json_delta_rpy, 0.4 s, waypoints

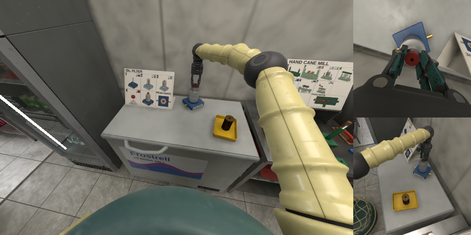R 975 83 200, 0 -1 -100, -12 99 -1, 32. Camera 130 20 657, 69 17 -70, 24 -97 0

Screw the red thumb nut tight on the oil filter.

{"arm": {"position": {"x": 0.3, "y": 0.6, "z": 0.0}, "rotation": {"roll": -0.3, "pitch": -0.3, "yaw": -42.1}, "grip": 0.18}}
